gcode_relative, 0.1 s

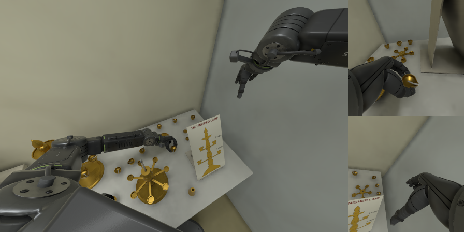R 556 -82 1206, 0 0 -100, 100 0 0, 81, tips 13 -10 103, 18 89 104, 3 90 105, -11 90 102, -24 88 86. L 468 145 787, -16 -45 -88, -96 29 2, 29, tips 12 -16 105, 20 -58 105, 5 -57 105, -8 -34 51, -18 -33 46. Base. Camera 130 27 1439, 66 22 -72, 32 -95 0

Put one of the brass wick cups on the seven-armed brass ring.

T2 G91 G1 X-1.5 Y-2.9 Z18.9 A0.7 B1.3 C-3.7 S14.3
